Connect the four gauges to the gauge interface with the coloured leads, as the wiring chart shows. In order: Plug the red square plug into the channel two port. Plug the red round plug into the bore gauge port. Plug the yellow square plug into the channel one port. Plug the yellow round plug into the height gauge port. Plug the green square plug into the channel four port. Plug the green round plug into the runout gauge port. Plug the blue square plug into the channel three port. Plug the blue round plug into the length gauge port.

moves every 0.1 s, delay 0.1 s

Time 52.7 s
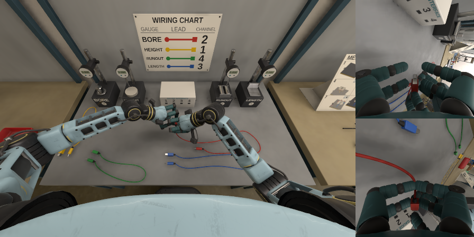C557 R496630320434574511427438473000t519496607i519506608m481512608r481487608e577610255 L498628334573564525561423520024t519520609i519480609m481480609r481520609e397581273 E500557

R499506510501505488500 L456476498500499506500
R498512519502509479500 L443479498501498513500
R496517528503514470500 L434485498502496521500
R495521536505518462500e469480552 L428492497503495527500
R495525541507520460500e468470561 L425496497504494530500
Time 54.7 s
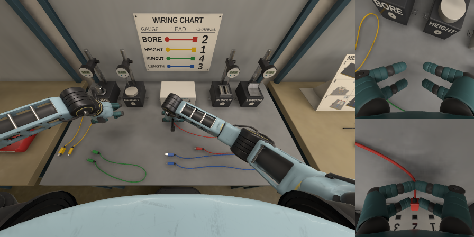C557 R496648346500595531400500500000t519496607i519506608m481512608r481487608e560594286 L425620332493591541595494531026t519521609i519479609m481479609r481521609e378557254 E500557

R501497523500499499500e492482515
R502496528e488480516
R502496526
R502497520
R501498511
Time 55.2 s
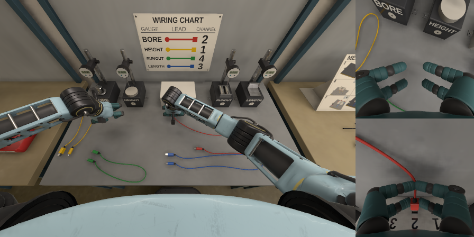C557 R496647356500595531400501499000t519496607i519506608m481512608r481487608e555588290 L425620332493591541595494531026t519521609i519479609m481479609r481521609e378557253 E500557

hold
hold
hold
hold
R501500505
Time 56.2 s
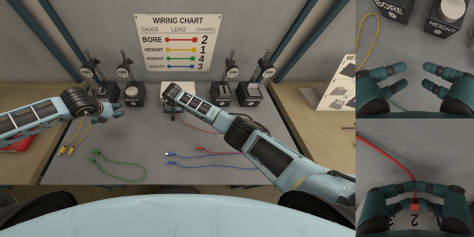C557 R496647361500595531400501499000t519496607i519506608m481512607r481487608e552586293 L425620333493591541595494531026t519521609i519479609m481479609r481521609e378557255 E500557

R502499503
R502499499
R502500498e505498502
R501500497
hold
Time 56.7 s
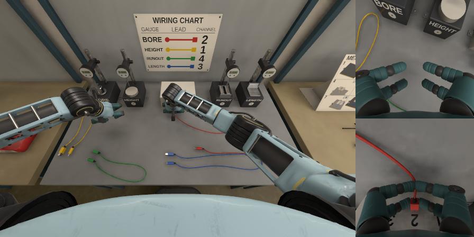C557 R496647359500595532400501499000t519496607i519506608m481512607r481487608e554585293 L425620332493591541595494531026t519521609i519479609m481479609r481521609e378557254 E500557

R501499497
R501499498500499500500
hold
hold
hold
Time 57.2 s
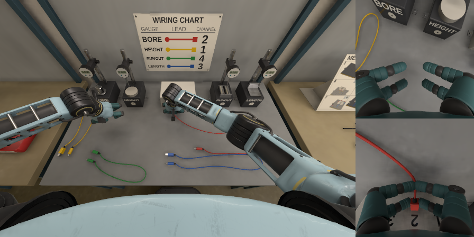C557 R496647359500595531400501498000t519496607i519506608m481512608r481487608e555585293 L425620332493591541595494531026t519521609i519479609m481479609r481521609e378557253 E500557

hold
Rt500511490m500481484r500519483
Rt500506494i500488488m500486489r500515488
Rt500495499i500501497m500497497r500504496
Rt500487501i500511501m500505501r500496500
Rt500486503i500513502m500506502r500495501
Rt500487503i500513503m500506502r500495501
Rt500495501i500506501
Rt500499500m500501500r500499500
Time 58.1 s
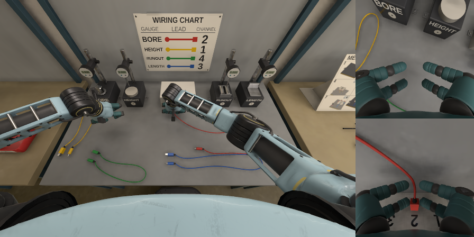C557 R496647359500595531400501498022t519480610i519518609m481518609r481482609e555585293 L425620332493591541595494531026t519521609i519479609m481479609r481521609e378557253 E500557

R501499498t500502500
R501494496t500502500
R501488493500500501500
R501478489502500503500
R501471486503499506500
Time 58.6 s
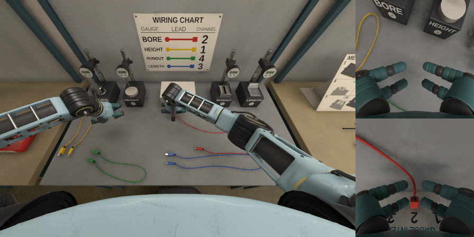C557 R496644357499595532400500498021t519482609i519519609m481519609r481481609e557585293 L425620332493591541595494531026t519521609i519479609m481479609r481521609e378557253 E500557

R501472486503499508500
R501478489503499507500
R501487493
R500493496
R500497498500500501500
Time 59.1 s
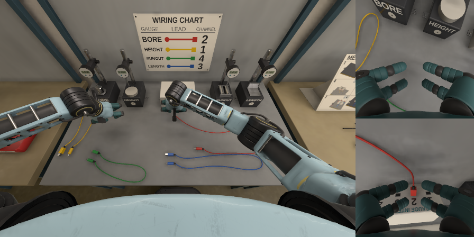C557 R496636354491593536400492497021t519482609i519519609m481519609r481481609e564587292 L425620332493591541595494531026t519521609i519479609m481479609r481521609e378557254 E500557

hold
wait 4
R502499499
hold
hold
hold
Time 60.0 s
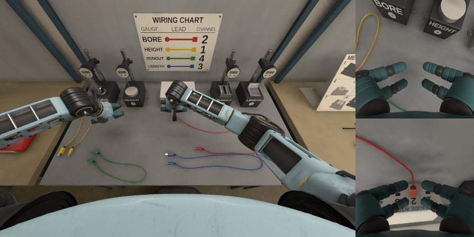C557 R496635354491593535400492497021t519482609i519519609m481519609r481481609e565587292 L425620332493591541595494531026t519521609i519479609m481479609r481521609e378557254 E500557

hold
R503499497501495499500t500495500i500504500m500504500r500495500
R505499495502490497500
R509499491503479494500r500496500
R514499487505469491500i500502500
R517499484506459488500
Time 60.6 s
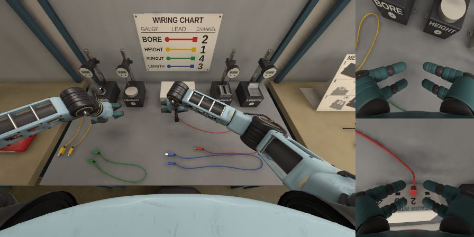C557 R497635352490593536402496483029t519477609i519522609m481522609r481477609e570586292 L425620332493591541595494531026t519521609i519479609m481479609r481521609e378557253 E500557

R520499482507453486500
R520498482508450484500
R520498482509448483500
R519497483509448483500
R518497483509448482500
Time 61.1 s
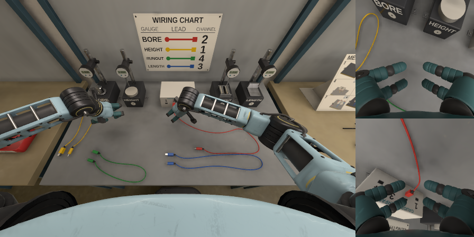C557 R504635346484591538434519427030t519477609i519523609m481523609r481477609e583582291 L425620332493591541595494531026t519521609i519479609m481479609r481521609e378557254 E500557

R517496485510449482500
R516497485510449481500
R515496485510449481500e521478501
R514496484510449480500e518478501
R512496484510449479500e516477502
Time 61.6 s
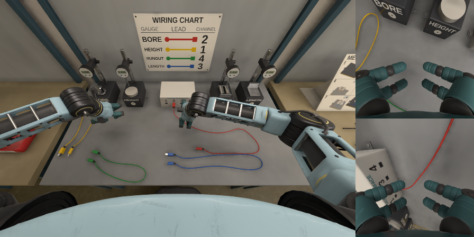C557 R511633340480590538504540408030t519477609i519523609m481523609r481477609e593574291 L425620332493591541595494531026t519521609i519479609m481479609r481521609e378557254 E500557

R511496484511449479500
R509496483510449479500
R508496482510449478500
R507496482509449478500
R506497481508449478500
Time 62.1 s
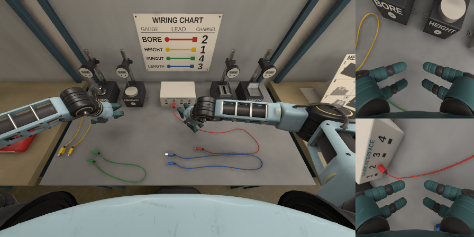C557 R514632334480590538572540443030t519477609i519523609m481523609r481477609e598567291 L425620332493591541595494531026t519521609i519479609m481479609r481521609e378557254 E500557

R505498480506449478500
R505500478505449478500e499478507
R505501477504449478500e498479507
R505502476502448478500e495480508
R505504475500448479500e493482508
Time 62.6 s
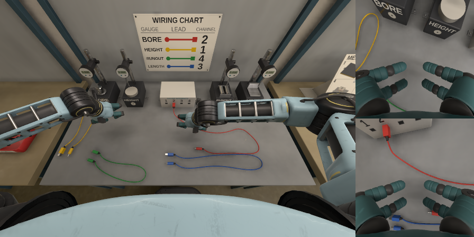C557 R516632325483593532598515510030t519477609i519523609m481523609r481477609e598559293 L425620332493591541595494531026t519521609i519479609m481479609r481521609e378557254 E500557

R505505473497448480500
R506507472495448481500
R507508472493447482500
R508508471491447483500
R508509470489447485500
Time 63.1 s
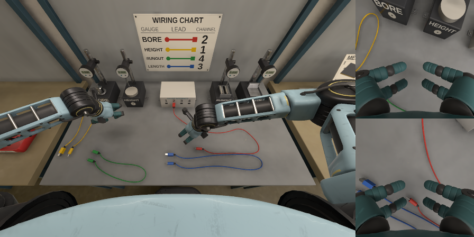C557 R518635315491598518567493574030t519477609i519523609m481523609r481477609e594553296 L425620332493591541595494531026t519521609i519479609m481479609r481521609e378557254 E500557

R508511471489451488500
R508515474489456491500
R507518481492469494500
R505519488495481496500
R503514494497491498500
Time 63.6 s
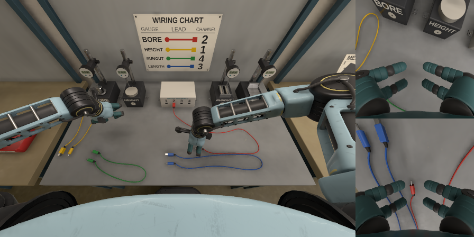C557 R522640304499600502513498599030t519477609i519523609m481523609r481477609e591553298 L425620332493591541595494531026t519521609i519479609m481479609r481521609e378557254 E500557

hold
hold
hold
hold
R500500499
Re506514495
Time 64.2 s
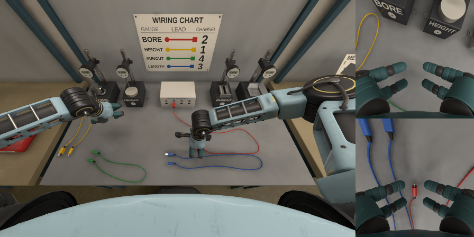C557 R522643304501600500507500600030t519477609i519523609m481523609r481477609e590554298 L425620332493591541595494531026t519521609i519479609m481479609r481521609e378557254 E500557

Re510530489
Re515543482
Re514546479
Re511547476
Re508547474
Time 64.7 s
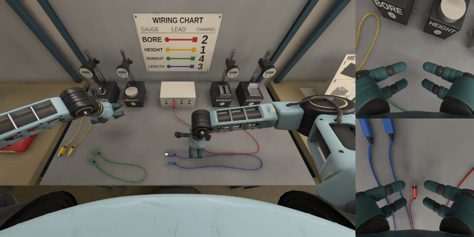C557 R521643304500600500507500600030t519477609i519523609m481523609r481477609e594569292 L425620332493591541595494531026t519521609i519479609m481479609r481521609e378557254 E500557

Re504546473
Re501543473
hold
hold
hold
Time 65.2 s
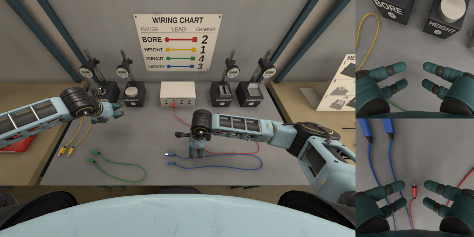C557 R522643304500600500508500600030t519477609i519523609m481523609r481477609e595583284 L425620332493591541595494531026t519521609i519479609m481479609r481521609e378557254 E500557

hold
hold
R500507499t500504500i500496500m500496500r500504500
R500515499500499501500t500502499i500497499m500497499r500503499
R499522498t500503500i500497500m500497500r500504500
R499525498t500502499i500497499m500497499r500503499
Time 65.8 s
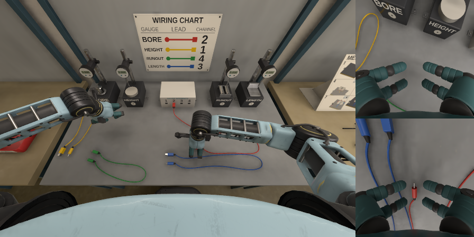C557 R522646304500600500507500600025t519479609i519521609m481520609r481479609e595584283 L425620332493591541595494531026t519521609i519479609m481479609r481521609e378557254 E500557

R500523499t500505500i500496500m500495500r500504500
R501519499t500502499i500498499m500498499r500502499
R501512499t500503498i500495497m500495497r500505497
R501506499t500501500i500499500m500499500r500501500
Rt500502500i500496499m500496499r500504499
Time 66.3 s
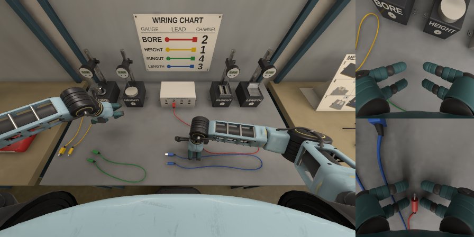C557 R521654304500600500507500600017t519484607i519516607m481516607r481484607e594586282 L425620332493591541595494531026t519521609i519479609m481479609r481521609e378557254 E500557

Rt500504499i500495498m500495498r500505498
Rt500504498i500494497m500494497r500506497
Rt500504499i500494498m500494498r500505498
Rm500495498r500505498
Rt500502500
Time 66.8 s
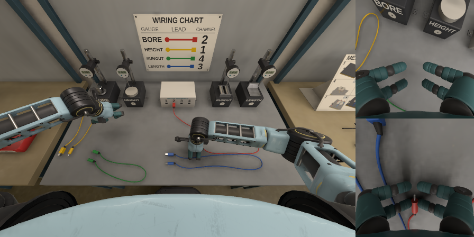C557 R521654304500600500507500600005t519488606i519510605m481512606r481487606e594586282 L425620332493591541595494531026t519521609i519479609m481479609r481521609e378557254 E500557

hold
hold
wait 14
R501497499 L504499499500496498500t500502500i500499500m500498500r500502500
R501493499 L508499498501491495500
R501487499m500495498 L517500497501482490500
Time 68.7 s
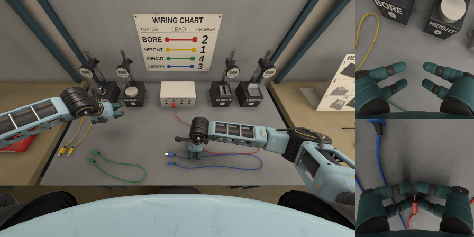C557 R521654303500600500507500600002t519490606i519508605m481512607r481488606e594586282 L426620332493591541594492534028t519522609i519478609m481478609r481522609e378557254 E500557

R500480501501502501500 L525500495502473484500i500499500
R497471505504509502500e503496501 L533501493502464479500
R494465511507518505500 L540501492502457475500
R490467519511530509500 L544502491500453472500
R487473526514540513500 L547503490499451471500
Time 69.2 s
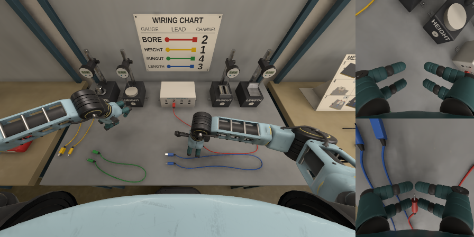C557 R520643307496600507523494597002t519490606i519508605m481512607r481488607e596585282 L439620330499591541562468572029t519523609i519477609m481477609r481523609e380562259 E500557

R486478529513546518500 L549504490498450470500
R486480531510548523500 L550504489497450470500
R486482530505548529500 L552504488495450470500e519526519
R487483530499547533500 L553503488492451469500
R488485528493544537500 L554503488488452467500
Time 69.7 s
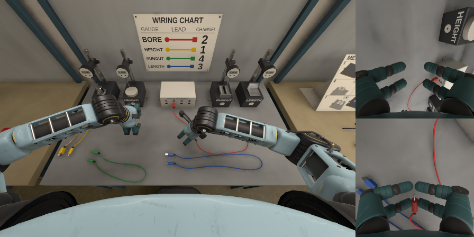C557 R513635319476593526578503562002t519490606i519508605m481512607r481488607e598588277 L459622326509591540486462591029t519523609i519477609m481477609r481523609e387572266 E500557

R489487527488542539500 L554503489484454465500
R489489526482539541500 L554503489480457463500
R489491525478536541500 L553502489476459461500
R490493522476532540500 L552500490472462460500
R490495520476527537500 L551498491469465460500
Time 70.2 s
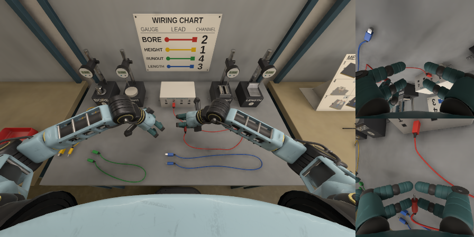C557 R507630330443578526582557508002t519490606i519508605m481512607r481488607e600592270 L481623322536589527427509568029t519523609i519477609m481477609r481523609e395584268 E500557

R492496515480520529500e494514487 L547496492468469463500
R495498510485513521500 L541495494470474467500
R497499505491507512500 L531495495475481475500
L521496497482488482500
L511498498490493490500
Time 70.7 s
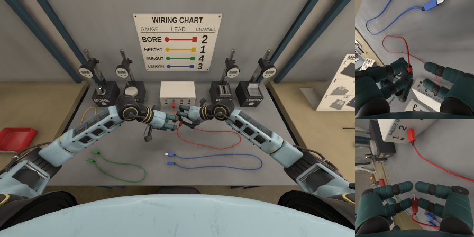C557 R504629334428565523562576481002t519490606i519508605m481512607r481488607e598596266 L497622319564576512425560527029t519523609i519477609m481477609r481523609e402592266 E500557

hold
hold
L500499499500500499500
L500499499
hold
hold
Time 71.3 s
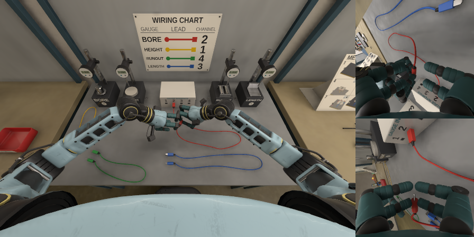C557 R504629334427565523562576480002t519490606i519508605m481512607r481488607e598596266 L498621319567573511427564523029t519523609i519477609m481477609r481523609e402593266 E500557

R500499499
hold
R499499499
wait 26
L501501499t500499500i500501500m500501500r500499500
L505505499502498499500t500498499i500503499m500503499r500497499
L510510500505496498500t500499500i500501500m500501500r500499500
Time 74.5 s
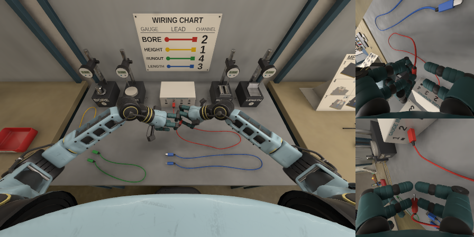C557 R504629334427565523562576480002t519490606i519508605m481512607r481488607e598596266 L499622319568573511427564523028t519522609i519478609m481478609r481522609e402593265 E500557

L517517502508494498500
L522522503509494497500t500494500i500505500m500506500r500494500
L522521503507495498500t500495499i500504499m500504499r500496499
L518518502t500494496i500510494m500510494r500490494
L511511502t500495500i500505500m500505500r500495500
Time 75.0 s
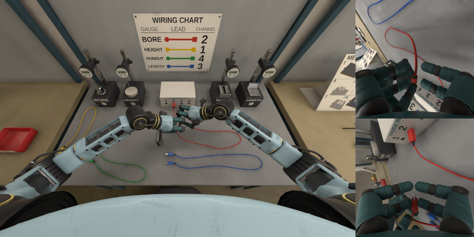C557 R504629334427565523562576480002t519490606i519508605m481512607r481488607e597596266 L506629321568569522427564524017t519517608i519483608m481483608r481517608e407598263 E500557

hold
Lt500497502i500502503m500502503r500498503
L501500499t500499500i500501500m500501500r500499500
Lt500495496i500508494m500509494r500491494
Lt500491492i500514488m500515487r500485487
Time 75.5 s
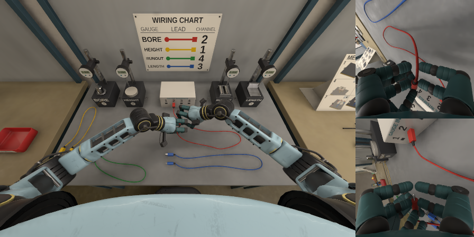C557 R504629334427565523562576481002t519490606i519508605m481512607r481488607e598596266 L507631321568569523427564524007t519512608i519489607m481488608r481513608e408599263 E500557

hold
Lt500497498i500506496m500512491r500488491
Lt500501500i500499501m500508494r500492494
Lt500504502i500495504m500503498r500496498
Lt500507504i500491506m500499501r500501501
hold
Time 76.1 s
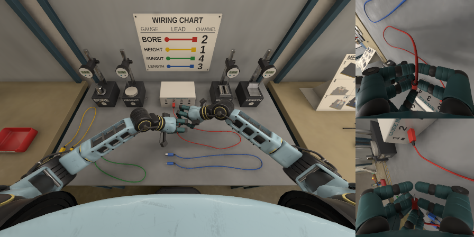C557 R504629334427565523562576481002t519490606i519508605m481512607r481488607e598596266 L507631321568569523427564524003t519511606i519492605m481488607r481512608e409599263 E500557

L499499499t500501501i500498501m500504498r500496498
L499500500t500494496i500507495m500509493r500491493
Lt500490492i500513489m500514488r500485488
Lt500492494m500514489
Lt500497497i500506496m500513490r500487490
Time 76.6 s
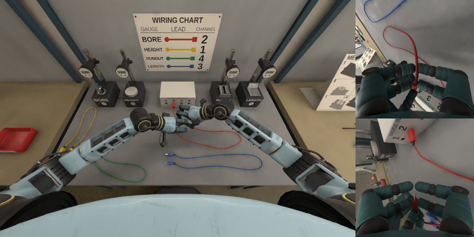C557 R504629334427565523562576481002t519490606i519508605m481512607r481488607e597596266 L507631322568569523427564524000t519507604i519496601m481489607r481511607e408599263 E500557

Lt500501500i500500501m500509494r500491494
Lt500504502i500495504m500504498r500496497
Lt500506504i500491506m500500501r500501501
Li500491505m500499500
Lt500501500i500498501m500504498r500496498
Lt500495496i500507495m500509493r500491493
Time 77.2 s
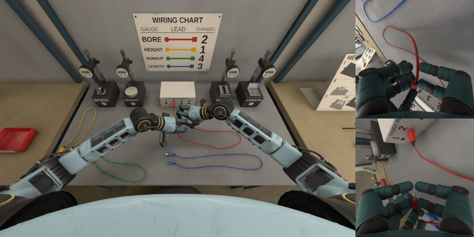C557 R504629334427565523562576481002t519490606i519508605m481512607r481488607e597596266 L507631322568569523427564524009t519513608i519488607m481487608r481513608e408599263 E500557

Lt500491493i500513490m500514489r500486488
L500499499m500514489
Lt500496497i500506496m500513490r500487490e498497502
Lt500499500i500499501m500508494r500492494
Lt500503502i500495504m500504498r500496498
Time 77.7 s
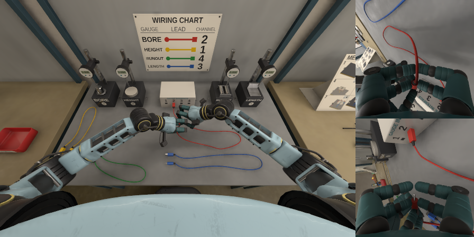C557 R504629334427565523562576480002t519490606i519508605m481512607r481488607e597596266 L507631322568569523427564524000t519508604i519496602m481489607r481511607e408599263 E500557

Lt500507504i500490506m500499501r500501501
Lm500499501
Lt500501500i500498501m500503498r500497498
Lt500496497i500506496m500508494r500491494
Rt500499501i500501501m500496498r500504498 L500500499t500491493i500513490m500514489r500486489
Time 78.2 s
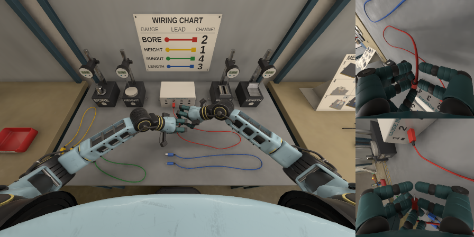C557 R504629334427565523562576480002t519490606i519508605m481512607r481488607e597596266 L507631322568569523427564524006t519512607i519490606m481488607r481512607e408598263 E500557

Rt500497502i500504503m500500499r500501500 Lt500491494i500513490m500515488r500485488
Rt500494503i500508504m500504501r500496502 Lt500495496i500507495m500514489r500487489
Rt500494503i500508504m500505502r500495502 Lt500499499i500501500m500510492r500490492
Ri500506502m500505502r500495502 Lt500503501i500496503m500506496r500494496
Ri500503501m500502501r500498501 Lt500505503i500492505m500501499r500498499
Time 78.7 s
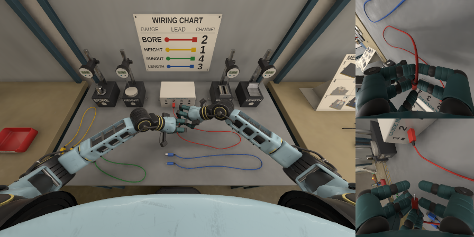C557 R504629334427565523562576480016t519484609i519516609m481516609r481484609e597596266 L507631322568569523427564524000t519508605i519495602m481489607r481511607e408598263 E500557

R503497499t500495500i500506500m500505500r500495500 Lt500506504i500490506m500499501r500501501
R508492499i500505500r500496500 Lt500503502i500494503m500501499r500499499
R520485498500501499500 L496500500501499502500t500498498i500503498m500507496r500493495
R533477498500501498500 L490501501501498505500t500493494i500511492m500512491r500488490
R547476497501502493500 L477502503502497511500t500491493i500513489m500515488r500485488
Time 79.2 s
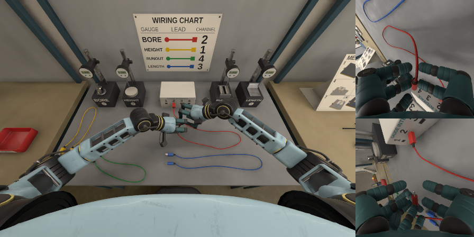C557 R509625334428565524562576480026t519479609i519521609m481521609r481479609e602594265 L506631322567570524426563524002t519510605i519492604m481488607r481511607e408598263 E500557

R559480497502502485500 L462504505503495519500t500494496i500509493m500514489r500486489
R568487497503504478500 L446506508505493526500t500497498i500503499m500512491r500488491
R573493498503505472500 L432508510506491531500t500496499i500503501m500513492r500487492
R576496498503506469500 L424508511506491532500t500497499i500502501m500511493r500489493
R577497498504506468500 L420507512506491531500t500498500i500502501m500510494r500490494e476478499
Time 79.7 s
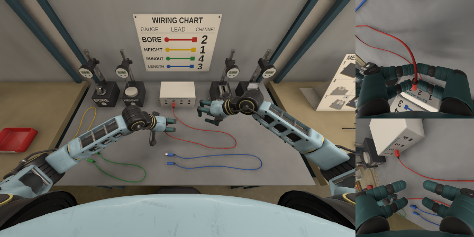C557 R536621334450581530580557479027t519479609i519521609m481521609r481479609e615581261 L484634325539586533408534519000t519507605i519496603m481489608r481511608e400593263 E500557

R577497497504506468500 L418507513505491528500t500503504i500494506m500501502r500499502e474476496
R577497497505507467500 L418506513505491525500
R574497497504507468500 L418506512504492520500
R568497497504506471500 L417506512503493516500i500497502
R555498498504505476500 L417506512502495513500t500501500m500503499r500497499
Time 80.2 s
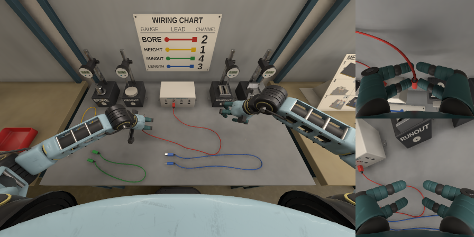C557 R567620333490592538594521474027t519479609i519521609m481521609r481479609e623569255 L451637331506591541400502509003t519510609i519490609m481487611r481513611e389583259 E500557

R541498498503504482500 L417506512501495511500
R525499498502503488500 L418506511500495509500m500504498r500496498
R513499499 L419507511500495508500
L419508511500496507500m500504497r500496497
L419509511500496506500m500505497
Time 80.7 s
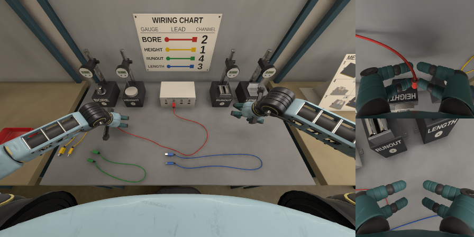C557 R578620333507591541595506470027t519479609i519521609m481521609r481479609e625565253 L419640336492591541401490503005t519511609i519490609m481488611r481512611e381571251 E500557

L425513514500496505500r500495496e494486496
L434517519500496504500m500505497
L451519522500497504500m500505496r500495496
L471519521r500495496
L487514516
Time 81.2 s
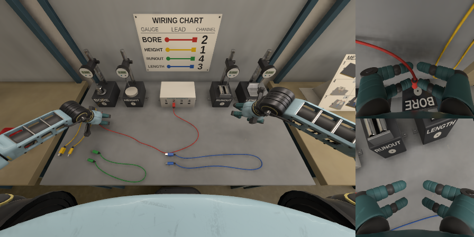C557 R578620333507591541595506470027t519479609i519521609m481521609r481479609e625565253 L394647343486590540401485499005t519511609i519490609m481488610r481512610e381571252 E500557

L496508509500500501500m500506496r500494496
hold
Lm500506496r500494496
hold
L501500499
Lm500507495r500493495
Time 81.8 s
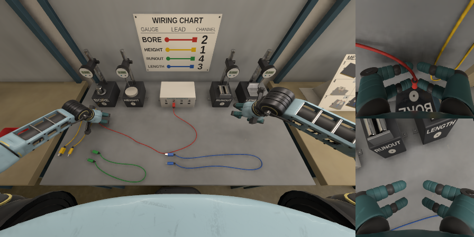C557 R578620333507591541595506470027t519479609i519521609m481521609r481479609e625565253 L393649346485590540401484499005t519511609i519490609m481488610r481512610e382573254 E500557

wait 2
L501499499
hold
Lm500507495r500492495
hold
Lm500508495r500492494
hold
L500499501
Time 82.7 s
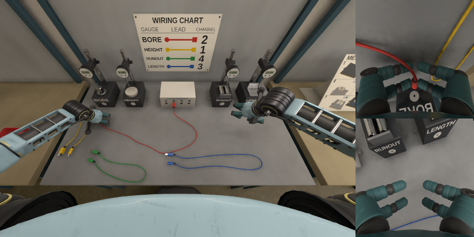C557 R578620333507591541595506470027t519479609i519521609m481521609r481479609e625565253 L393649346485590540401484499005t519511609i519490609m481489609r481512609e382573254 E500557

L501498507r500492494
L501496516
L501494525499501500500r500491494
L501493530m500509495
L501494527
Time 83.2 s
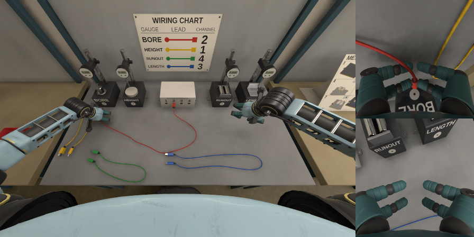C557 R578620333507591541595506470027t519479609i519521609m481521609r481479609e625565253 L393648351485591539401484500005t519511609i519490609m481489609r481511609e386576259 E500557

L501496520m500509494
hold
Lr500491494
L501499502
Lm500509494
